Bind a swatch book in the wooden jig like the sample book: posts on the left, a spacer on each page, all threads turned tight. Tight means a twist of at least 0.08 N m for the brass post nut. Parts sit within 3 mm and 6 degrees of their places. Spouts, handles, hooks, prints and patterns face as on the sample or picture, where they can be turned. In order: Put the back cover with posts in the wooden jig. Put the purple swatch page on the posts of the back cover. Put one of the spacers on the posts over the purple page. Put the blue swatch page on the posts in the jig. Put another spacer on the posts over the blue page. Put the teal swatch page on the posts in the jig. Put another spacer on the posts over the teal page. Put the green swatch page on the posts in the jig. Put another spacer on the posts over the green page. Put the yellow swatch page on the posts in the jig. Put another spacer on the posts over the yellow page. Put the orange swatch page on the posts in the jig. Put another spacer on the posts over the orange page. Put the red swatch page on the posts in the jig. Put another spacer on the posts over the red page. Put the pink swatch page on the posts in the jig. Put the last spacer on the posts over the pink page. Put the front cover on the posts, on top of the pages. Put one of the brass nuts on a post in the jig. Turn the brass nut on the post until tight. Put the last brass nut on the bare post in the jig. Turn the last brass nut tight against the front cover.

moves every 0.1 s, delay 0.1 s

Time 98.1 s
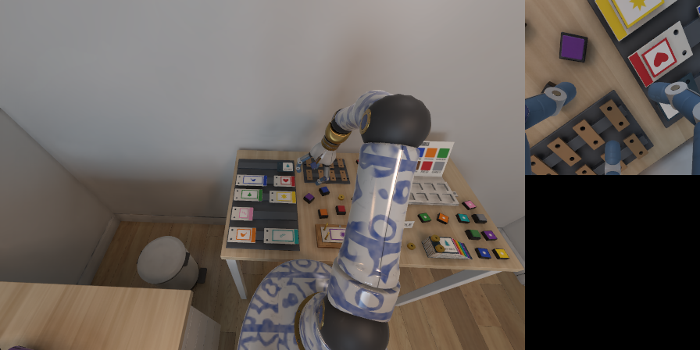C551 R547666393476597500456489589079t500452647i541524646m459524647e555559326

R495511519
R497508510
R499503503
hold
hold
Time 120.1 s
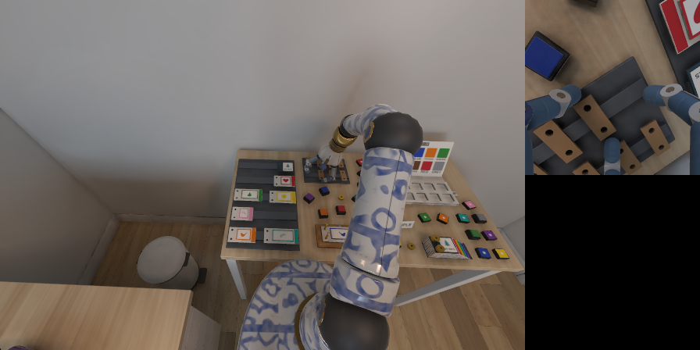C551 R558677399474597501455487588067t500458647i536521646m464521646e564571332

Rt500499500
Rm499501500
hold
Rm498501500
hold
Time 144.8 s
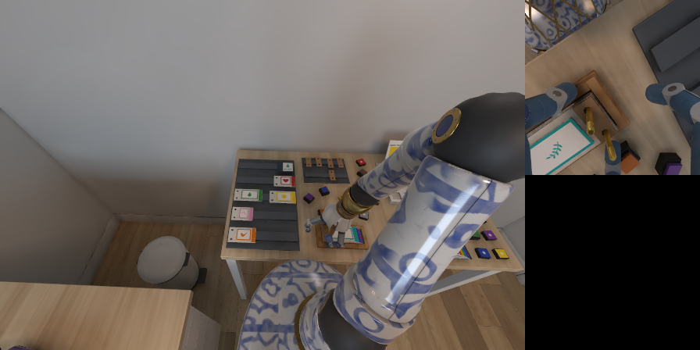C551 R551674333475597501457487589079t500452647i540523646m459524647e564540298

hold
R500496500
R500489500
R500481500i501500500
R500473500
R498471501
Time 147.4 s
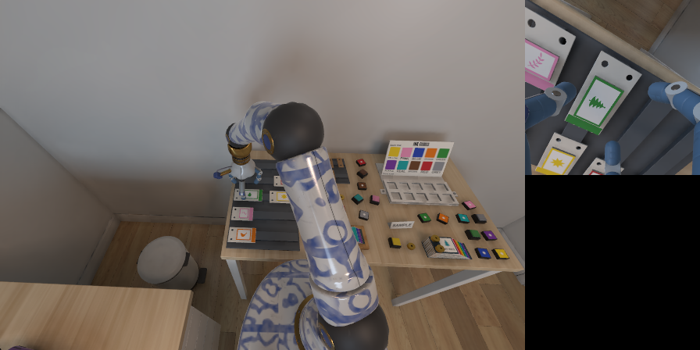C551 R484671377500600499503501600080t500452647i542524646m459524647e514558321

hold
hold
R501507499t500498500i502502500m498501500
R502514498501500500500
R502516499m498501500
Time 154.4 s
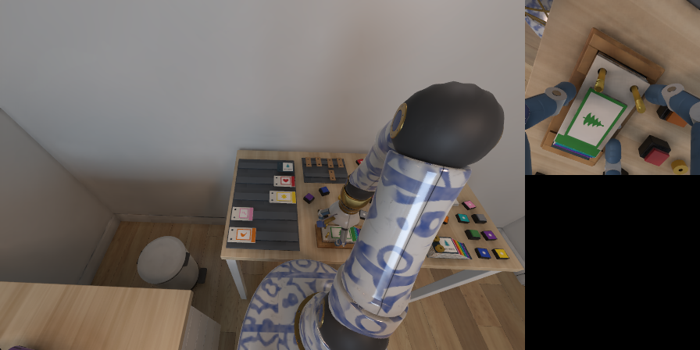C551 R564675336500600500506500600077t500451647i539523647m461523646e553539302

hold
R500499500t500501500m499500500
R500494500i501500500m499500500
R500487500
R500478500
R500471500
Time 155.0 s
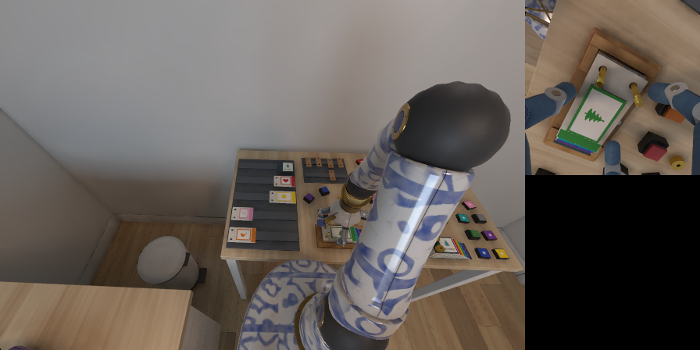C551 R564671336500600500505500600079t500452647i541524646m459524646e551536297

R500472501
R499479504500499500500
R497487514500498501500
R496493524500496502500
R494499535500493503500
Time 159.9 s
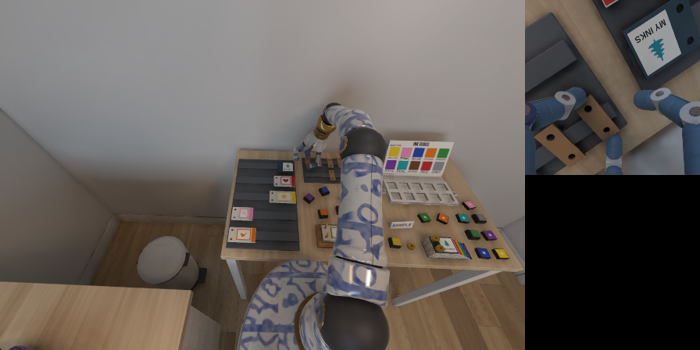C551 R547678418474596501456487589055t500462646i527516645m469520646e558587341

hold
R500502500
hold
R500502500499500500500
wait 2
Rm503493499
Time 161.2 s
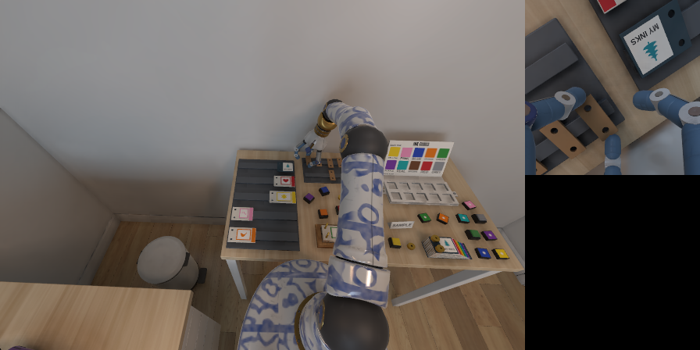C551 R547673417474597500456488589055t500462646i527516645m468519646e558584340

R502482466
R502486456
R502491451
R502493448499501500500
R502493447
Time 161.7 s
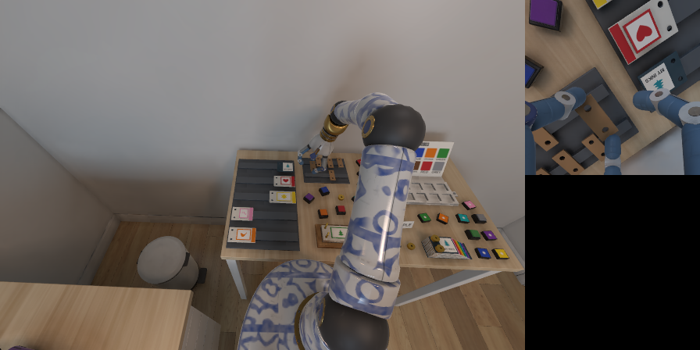C551 R548664395474597501457487589055t500462646i527516645m468519646e560557323

R502493446
R503494447499501500500
R502494447
R502494448
R502495448500500501500
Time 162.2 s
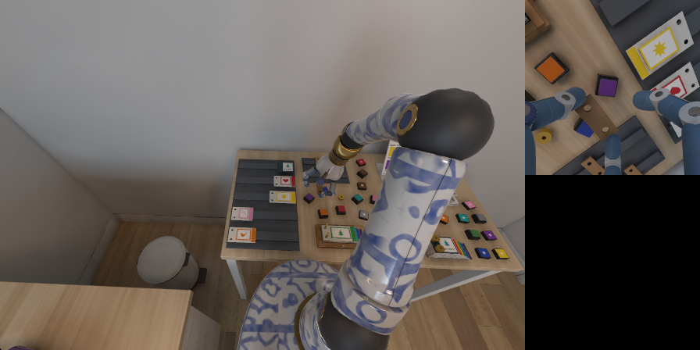C551 R550661366475597502459487590055t500462646i527516645m468519646e560542304

R502496447500501501500
R502498450
R501500454
R501503465499500500500
R501506475
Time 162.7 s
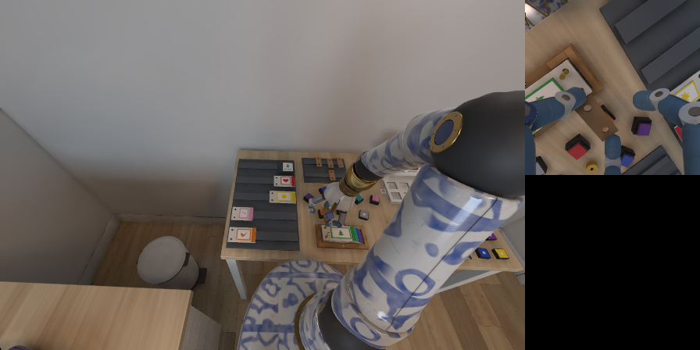C551 R551660339474597503460486591055t500462646i527516645m468519646e556534288

R501510486
R501511495499500500500
R501507499
R500502500
hold
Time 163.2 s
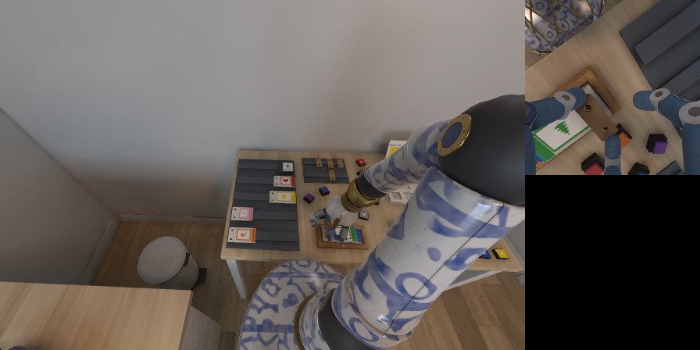C551 R551664333474597503460487591055t500462646i527516645m468519646e558535289

hold
R501500502497500502500
R501500503495499503500
R500502502
R500505500
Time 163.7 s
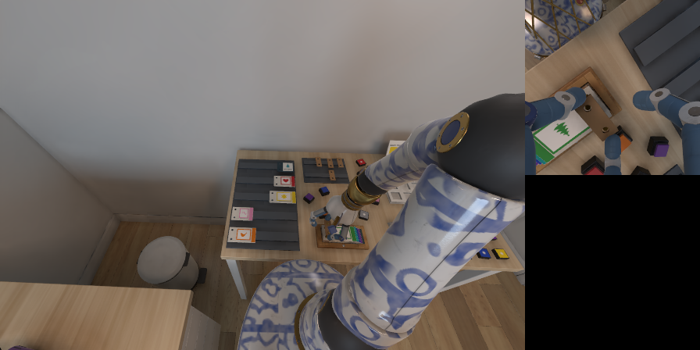C551 R551664334472596498460490591055t500462646i527516645m468519646e559536291

R500511500
R500515500
R500515500
R500512499
R500507500
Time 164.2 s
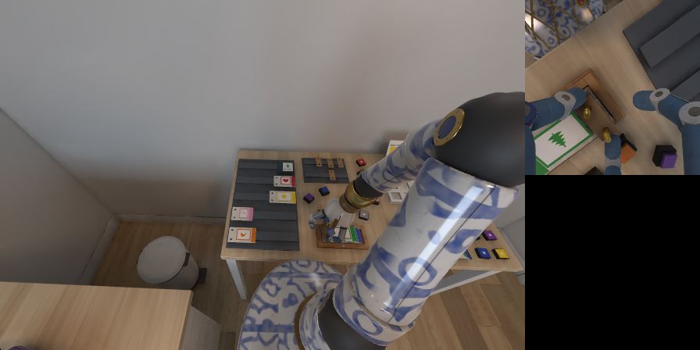C551 R551671334472596498460490591055t500462646i527516645m468519646e563539297

hold
hold
hold
Rt500503500m502497500
Rt500501500m501500500
Rt500499500i501501500m499500500
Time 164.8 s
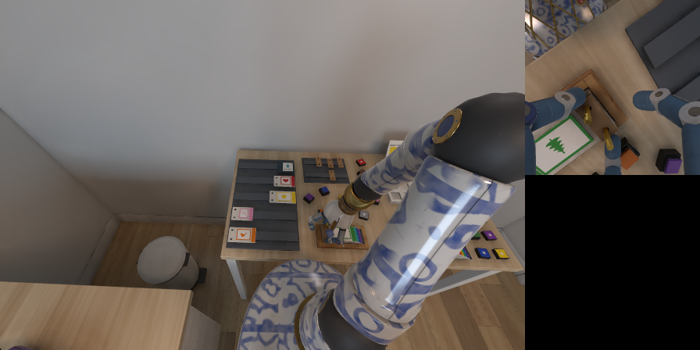C551 R551672334472596498460490591055t500462647i527516645m467519647e564540297

Rt500498500i502501500m499500500
Rt500497500i503502500m498500500
Rt500497500i503502500m497501500
Rt500492500i511506501m493504500
Ri511506501m493504500
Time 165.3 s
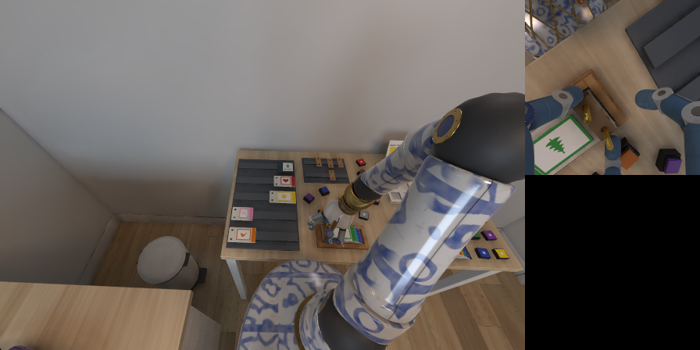C551 R551672334472596498460490591062t500458647i530518645m465521647e564540298

Rt500496500i509505501
Rt500499500i505503500
hold
hold
R500496500
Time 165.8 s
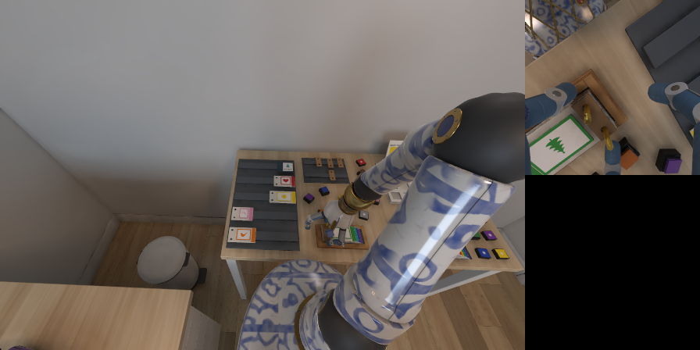C551 R551672334472596498460490591079t500452647i541524646m459524647e564540298

R500488500
R500479500
R500472500
R496475504500501500500
R490485513499503499500
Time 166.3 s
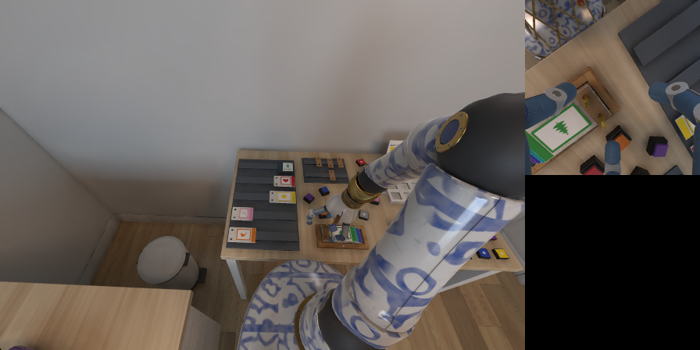C551 R551661335472596499460490591079t500452647i541524646m459524647e557534289

R482496523499507496500
R475504531499511493500
R470508537499513492500
R468509539499514491500
R468509539499515491500
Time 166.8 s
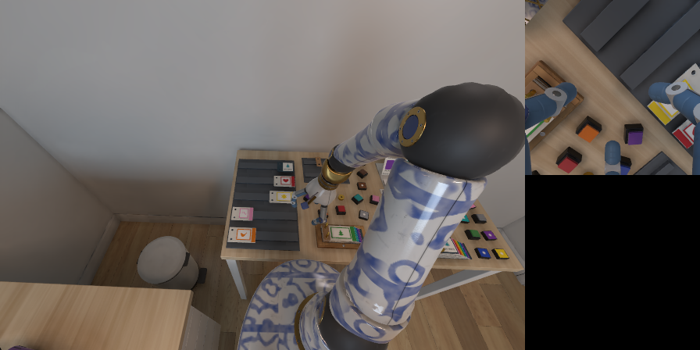C551 R537663352485599500479497598079t500452647i541524646m459524647e549538300

R468509538499515491500
R469510538499514491500
R472511536500512492500
R478511528500509494500
R485511518
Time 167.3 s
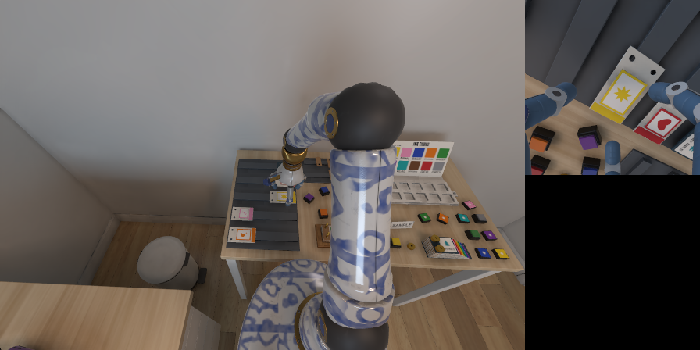C551 R522669371500600499502501600079t500452647i541524646m459524647e534548315

R492509510
hold
hold
hold
hold
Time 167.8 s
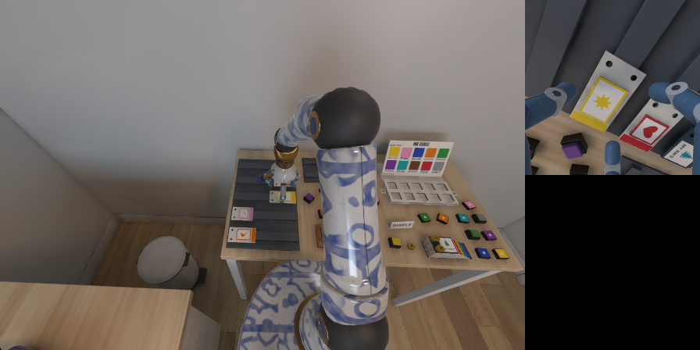C551 R519671373500600499503501600079t500452647i541524646m459524647e532550318

R500507502t500497500i502501500m498501500
R500514503501500500500
R500516502m498501500
R500514501
R500511500
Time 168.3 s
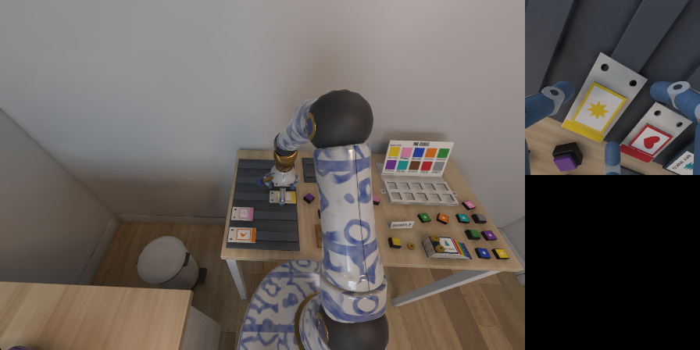C551 R519677374500600500503500600084t500450647i543525646m457525647e531553322

R500508500
R500504500
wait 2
Rt500503500i498498500m502499500
Rt500509500i493496500m507496500
Rt500512500i490494500m510494500
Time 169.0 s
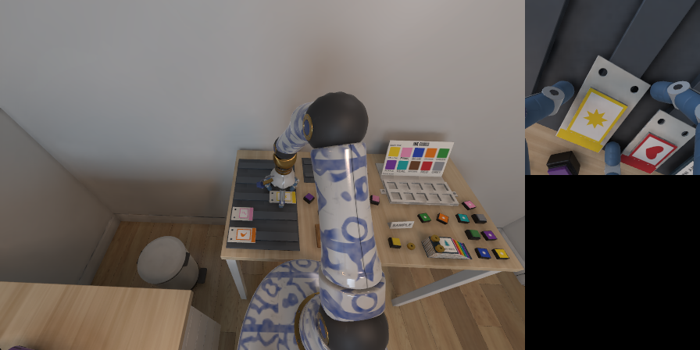C551 R519680374500600500503500600082t500451647i542524646m458525647e531555323

Rt500503500i496498500m504498500
Rt500504499i494496499m506496499
hold
Rt500508499i494494499m506494499
hold
Rm504495499
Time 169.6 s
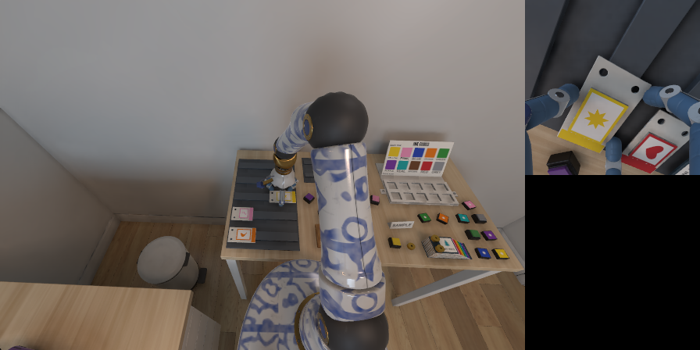C551 R519680374500600500503500600067t500455647i534521646m465522647e531555323

Ri498495500m503495499
hold
R500499500m502494499
R500494500
R501487499
R504481496
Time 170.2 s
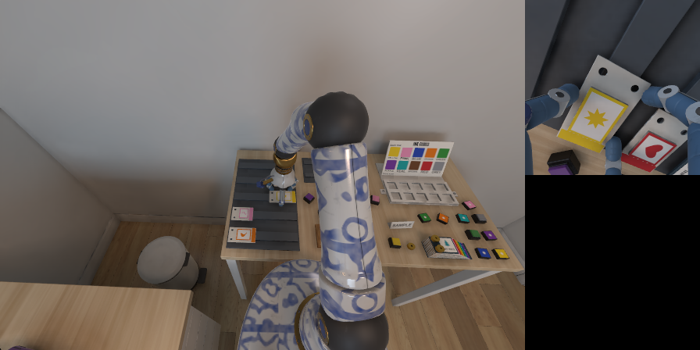C551 R519678374500600500503500600068t500455647i534521647m465521647e531553321

R508477493i499494499m501494499
R517477485
R526481477499501500500
R532485471
R536488468500501500500
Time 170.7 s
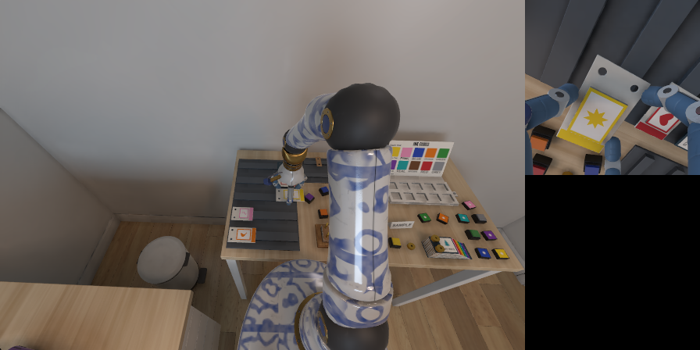C551 R529666366500600500504500600068t500455647i534520646m465521646e538543310

R537489467
R537489468499501500500
R538492467
R537495467
R535498469499501500500
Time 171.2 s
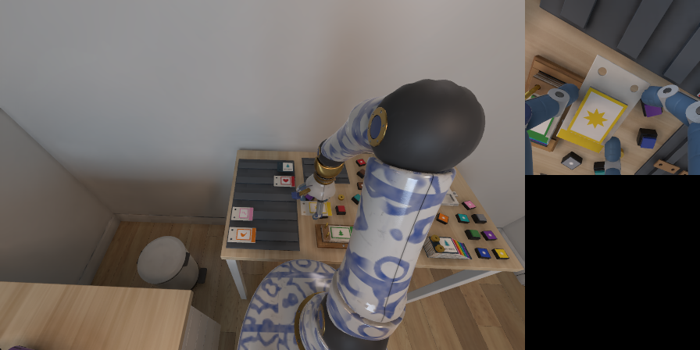C551 R550661348500600501505499600068t500455647i534520646m465521646e546535295

R532500472
R525503478
R518507484
R510510492
R503510498
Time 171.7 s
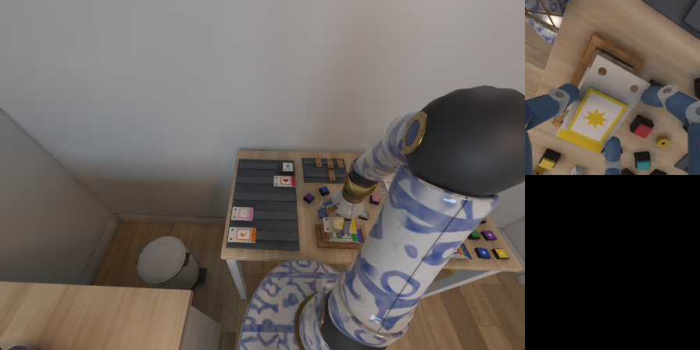C551 R564663336499600500506500600068t500455647i534520646m465521646e550534291

R500506499
R500502500
hold
hold
R500501501500500499500
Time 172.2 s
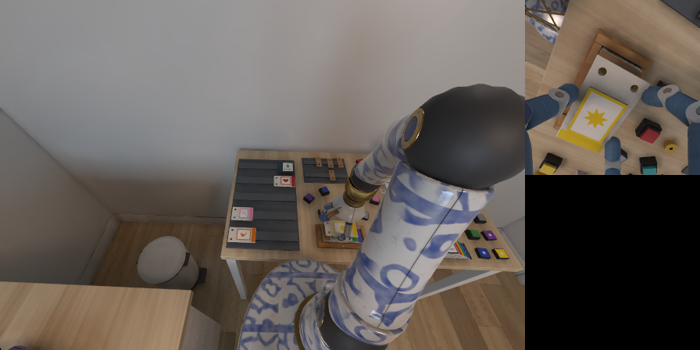C551 R564665336500600500506500600068t500455647i534520646m465521646e550535293

R501502501
R501503501
R500504501
R500505500
R500506500
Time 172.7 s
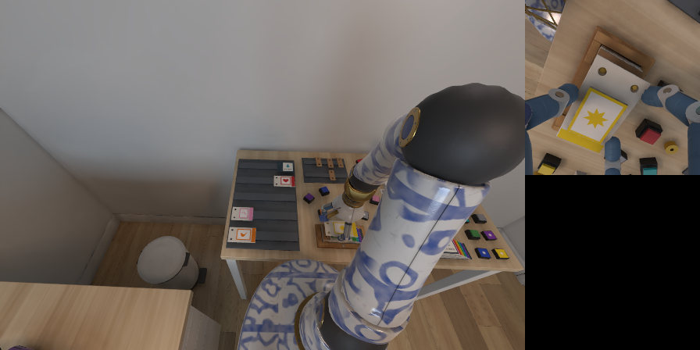C551 R564667336501600500506500600068t500455647i534520646m465521646e551536295

R500510500
R500513500
R500512500
R500509500
R500505500
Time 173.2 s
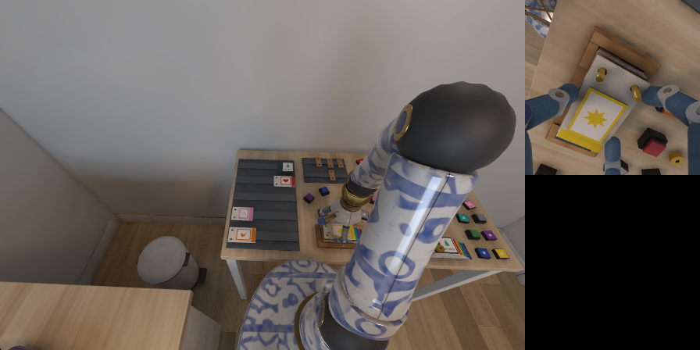C551 R564673336500600500506500600068t500455647i534520646m465521646e552538300

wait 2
Rt500506499i500496500m502496500
Rt500502500i500499500m501499500
Rt500499500i501500500m499500500
Rt500499500i501501500m499500500
Rt500498500i502501500m498501500
Rt500498500i503501500m497501500
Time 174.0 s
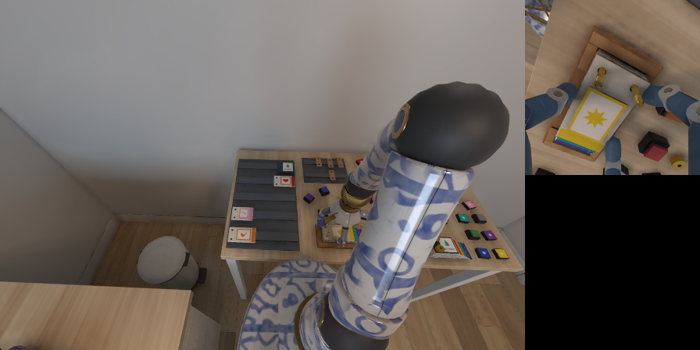C551 R564674336500600500506500600072t500452647i536521647m463522647e552539301

Rt500497500i503502500m496502500
Ri504502500m496502500
Rt500501500i504502500
Rm498501500
R500499500
R500493500
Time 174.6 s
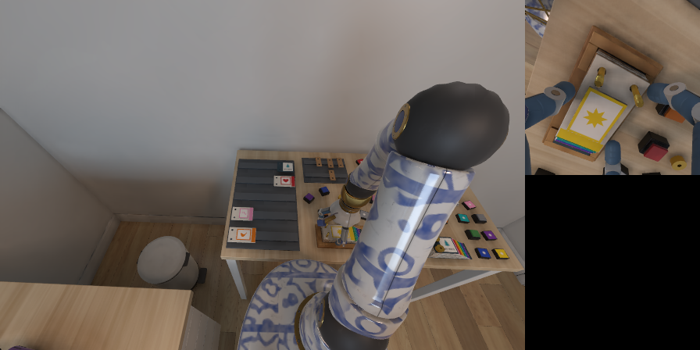C551 R564674336501600500506500600079t500451647i541524647m459524647e552539301

R500486500
R500477499
R500471501
R500475504
R499482510499499501500
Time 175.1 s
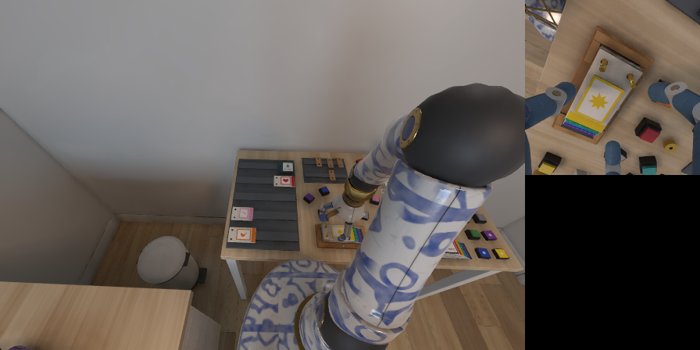C551 R564663337501600500506500600079t500452647i541524646m459524647e549534290

R499491522500496502500
R499498534501493503500
R498503545501491504500
R498504551502489505500
R498505554502488506500
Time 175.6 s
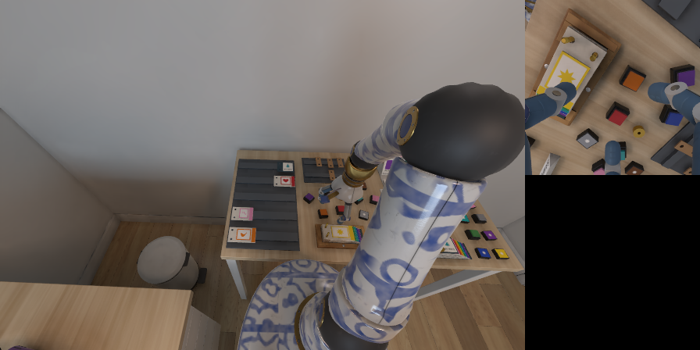C551 R563660354495600500494499600079t500452647i541524646m459524647e553539302

R498505554502489505500
R498505555503489505500
R498506555503489506500
R498506554503489506500
R497505555503489505500
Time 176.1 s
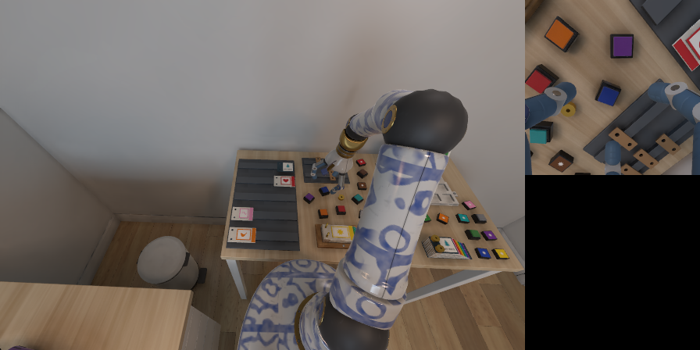C551 R561663384484599501473495596079t500452647i541524646m459524647e561555321

R497505554503489505500
R497507551503489505500
R498508546503491504500
R498509539502494503500
R498511526502497502500
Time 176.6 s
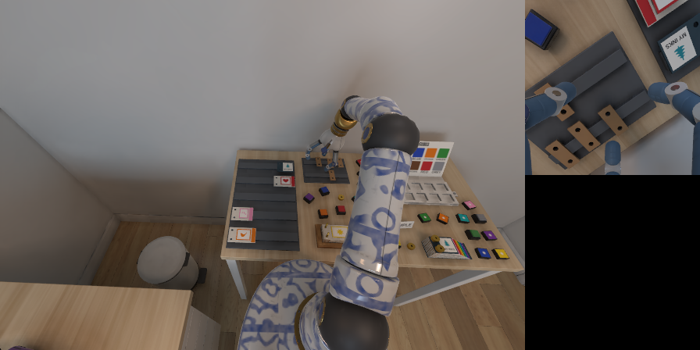C551 R559666412475597500456489589079t500452647i541524646m459524647e564580337

R499511514
hold
R500502501
hold
hold
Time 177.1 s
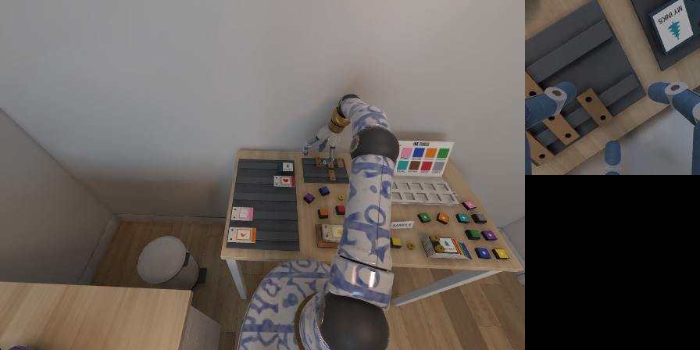C551 R559670417474597501455487588079t500452647i541524646m459524647e564585339

R499506502500499499500t500503500i498499500m502498500
R499513503500497499500i497498500m503498500
R499516503t500506499i492496499m507495499
R500515501t500501500i499499500m501499500
R500511500t500505499i495497499m505497499
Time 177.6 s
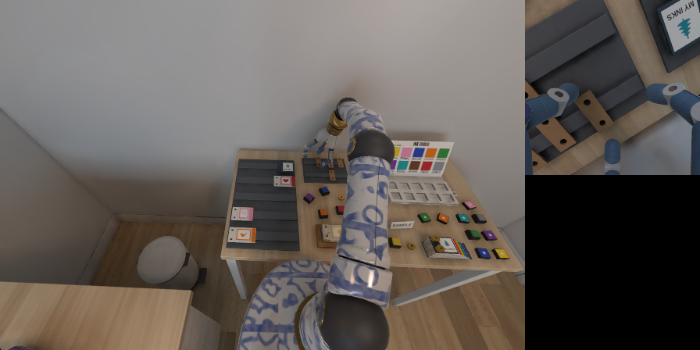C551 R559675418475597500452487587069t500456647i536521646m463521646e563590341

R500508499t500499500i502501500m499501500
R500504500t500499500
hold
R500500500
hold
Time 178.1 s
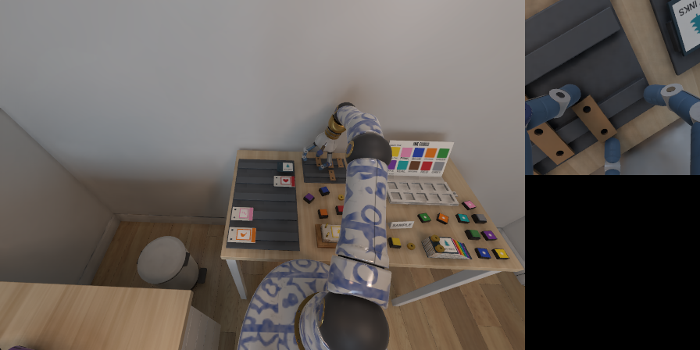C551 R559678418475597500452487587071t500456646i538522646m463522646e563591342

Rt500503500i498499500m502499500
Rt500508500i493496500m504498500
Rt500505500i492495500
Rt500505500i496498500m504498500
R500500500t500499500i497498500m499500500
Rt500504500i498499500m503497500
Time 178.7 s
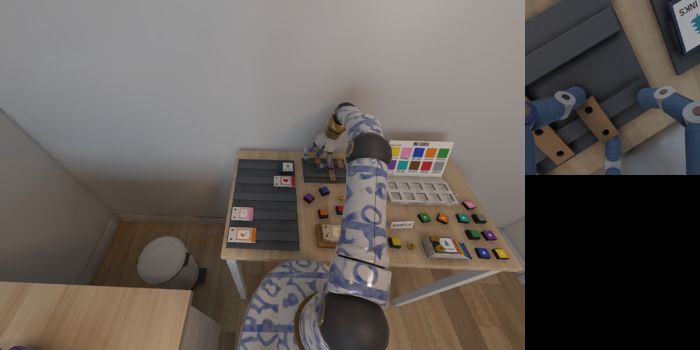C551 R559678418475597500452487587059t500462647i530517646m465520646e563591342

Rt500505499i496498499m505496499
Rt500506499i496498499m506496499
Ri496498499m506495499
Rt500505499
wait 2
R500494500
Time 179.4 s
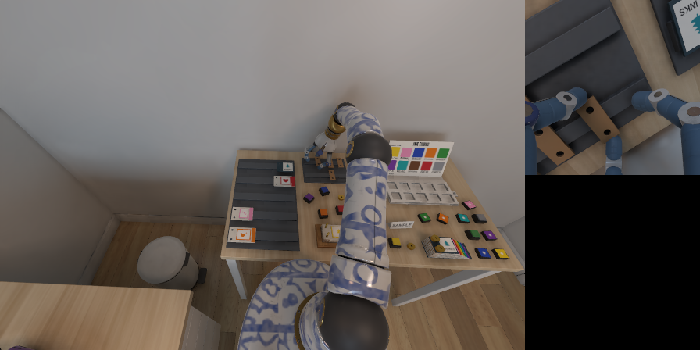C551 R559678418475597500452487587054t500463647i526515645m468521646e563591342

R500486499
R500479496
R499476490
R498478478
R497482466m504493499
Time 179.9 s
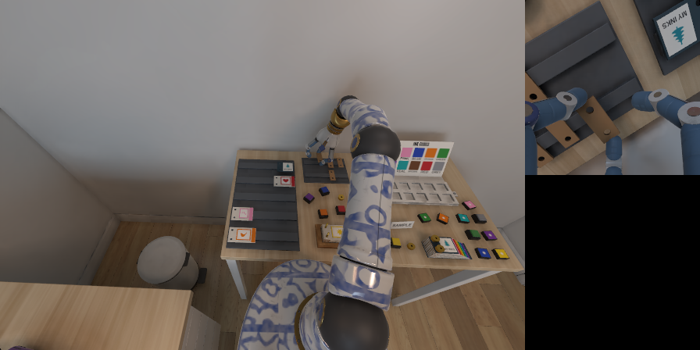C551 R558668413475597501452487587054t500463647i526515645m468521646e564579337

R496487455499501501500
R496492449
R496494447
R495493447499501500500
R495493447
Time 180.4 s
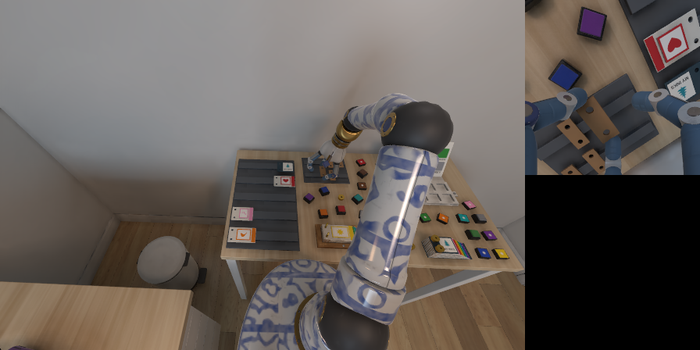C551 R556663386475597501454487588054t500463647i526515645m467520647e564555319

R495494446
R495494446499501501500
R495494447
R495495448
R496497448499501500500
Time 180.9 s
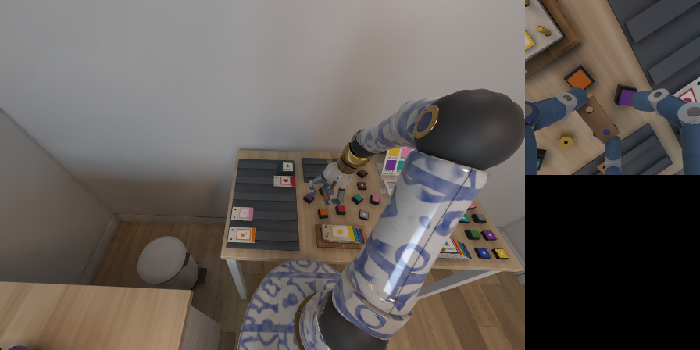C551 R553660357474597502455486588054t500463647i526515645m467520647e561540300

R496498449
R495500454
R496503464
R498506474
R499509487
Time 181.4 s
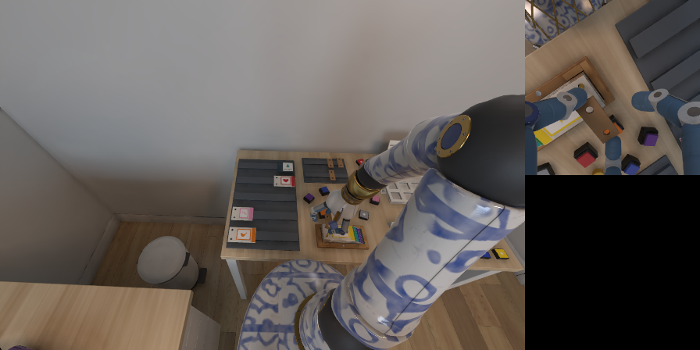C551 R552661334475597502456487589054t500463647i526515645m467520647e556534287

R500511495
R500507499
hold
R500500500
hold
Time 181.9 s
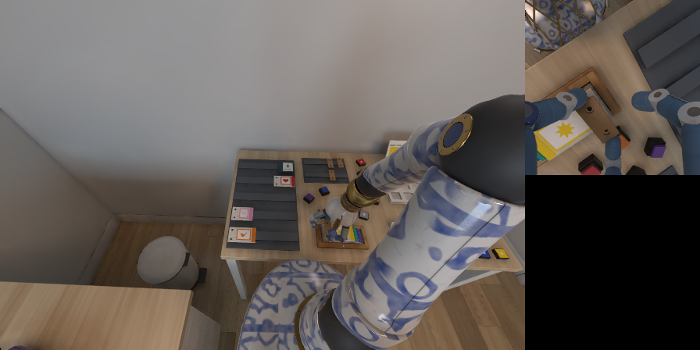C551 R551664333475597501456487589054t500463647i526515645m467520647e558535289

hold
R500501501
R501503501500500501500
R501505501
R500506501
R500509500
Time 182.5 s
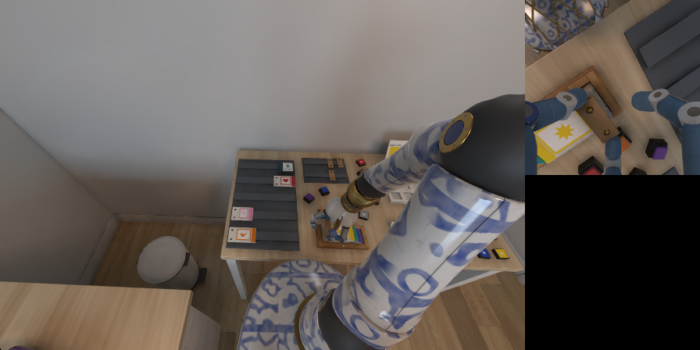C551 R552666333474596501456487589054t500463647i526515645m467520647e560536291

R500512499
R500512500
R500510500
R500506500
hold
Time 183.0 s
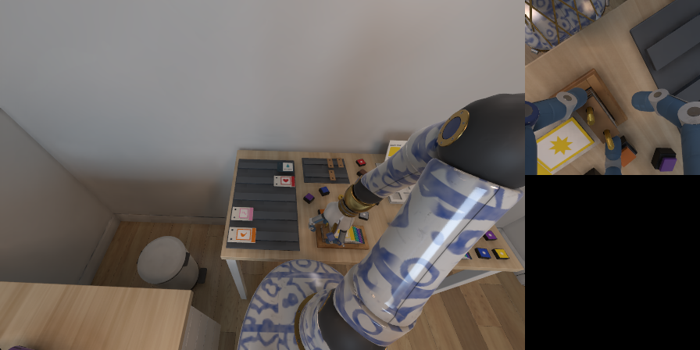C551 R552672333473596501456487589054t500463647i526515645m467520647e563538295

hold
Rt500504499m503495499
Rt500501500m501498500
Rt500499500i501500500m499500500
Rt500499500i501501500m499501500
Rt500498500i502501500m498501500
Rt500498500i503502500m498501500
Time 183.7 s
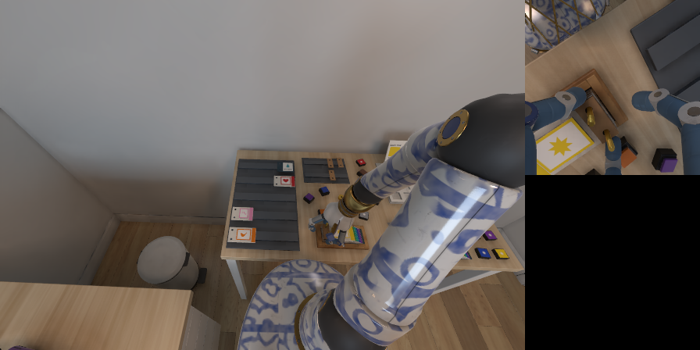C551 R552672333474596501456487589057t500462647i527515645m465521647e563539296

Rt500494500i507504501m495502500
Rt500491500i513507501m492504500
Rm494503500
Ri508505501m497501500
hold
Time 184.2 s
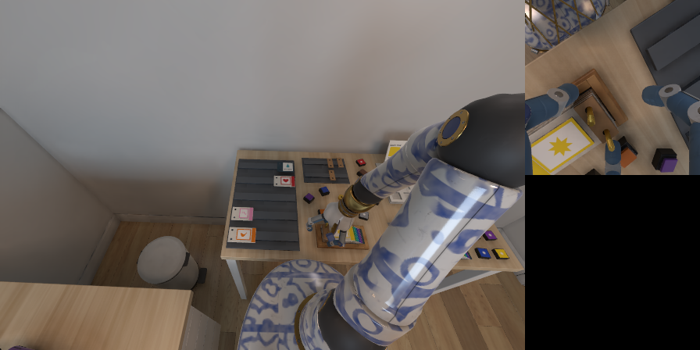C551 R552672333474596501456487589076t500453647i537522646m459524647e563539296

hold
R500499500
R500493500
R500486500
R500479500
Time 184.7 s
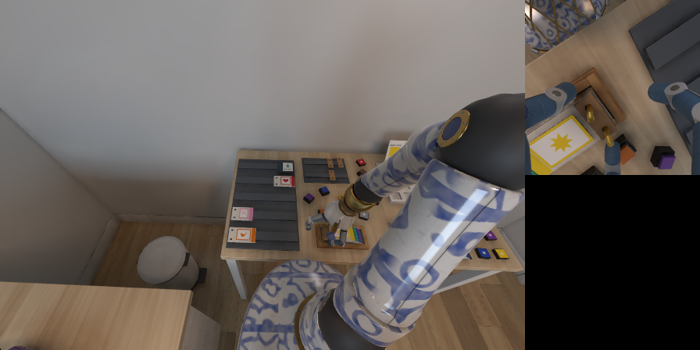C551 R552669333474596501456487589080t500452647i541524647m458524647e561537293

R499474500
R494478500500501500500
R487486500499502499500
R475495501499504498500
R463501502499508496500
